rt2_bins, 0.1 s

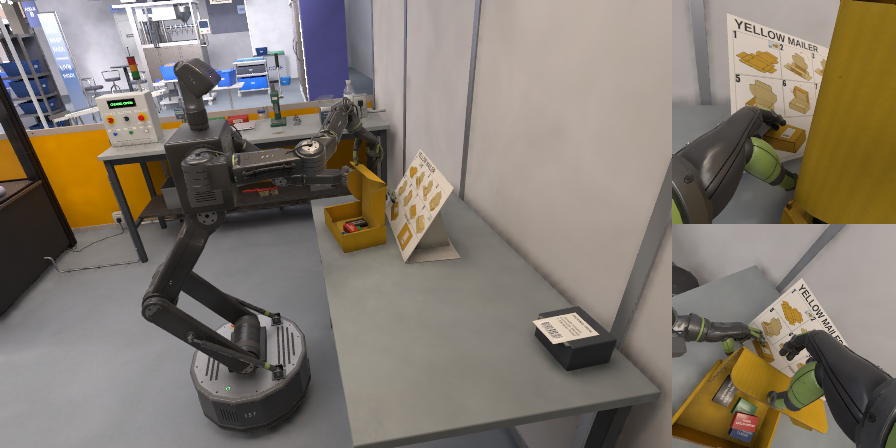R 586 48 1049, -11 -10 -99, 98 13 -13, 60, tips 15 9 124, 24 84 126, 7 84 125, -10 40 67, -21 39 60. L 647 82 850, 4 -83 -56, -92 18 -34, 90, tips 15 6 125, 24 -99 125, 6 -99 125, -10 -40 66, -22 -39 60. Base. Camera 286 -1303 1530, 11 88 -47, 98 -16 -8

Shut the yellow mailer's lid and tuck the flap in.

0 128 127 128 128 128 128 94 128 128 128 128 128 128 128 128 128 128 128 128 128 128 128 127 128 128 128 128 128 17 128 128 128 128 128 128 128 128 128 128 128 128 128 128 128 128 128 128
